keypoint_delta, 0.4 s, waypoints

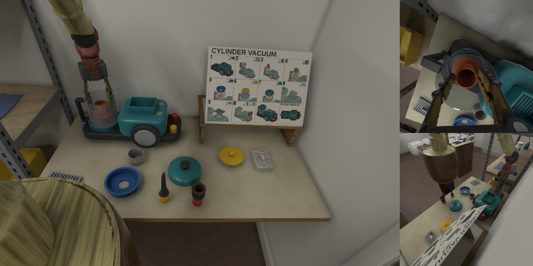R -375 554 795, -1 100 -1, 86 1 52, 59. Camera 703, 5 65 76, 100 -8 0

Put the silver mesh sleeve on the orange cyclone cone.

R507410492497499499504499503
